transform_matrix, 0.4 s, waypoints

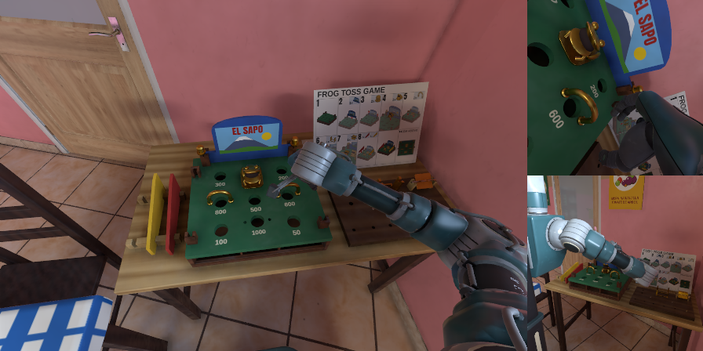R 541 -199 140, 7 -43 -90, 96 27 -5, 57, tips 15 11 125, 24 83 125, 6 83 125, -10 40 66, -21 39 60. Base. Head -8 50. Camera 130 -14 672, 63 -9 -77, -14 -99 0
matrix: -0.265 0.962 0.070 0.541 0.861 0.269 -0.433 -0.199 -0.435 -0.054 -0.899 0.140; gripper: 0.057; thumb: 0.015 0.011 0.125; index: 0.024 0.083 0.125; middle: 0.006 0.083 0.125; ring: -0.010 0.040 0.066; little: -0.021 0.039 0.060
base: 0.000 0.000 0.000
head: -0.139 0.872

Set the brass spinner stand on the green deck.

matrix: -0.485 0.844 0.228 0.541 0.747 0.536 -0.394 -0.266 -0.455 -0.021 -0.890 0.133; gripper: 0.096; thumb: 0.015 -0.009 0.124; index: 0.024 0.099 0.125; middle: 0.007 0.103 0.125
